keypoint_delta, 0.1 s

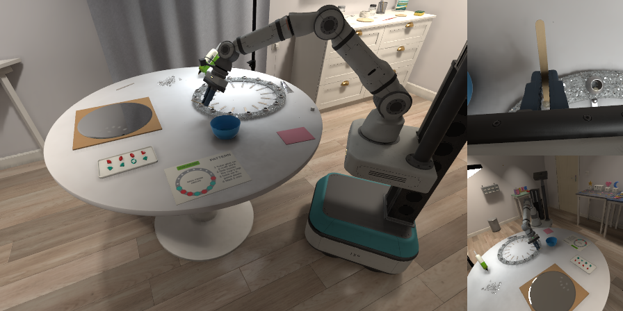R -129 493 994, -47 84 -28, -52 -1 85, 9. Base. Camera 557, -1 62 79, 100 2 0

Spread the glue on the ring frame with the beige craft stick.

R502507502498500503503500496 B500500500
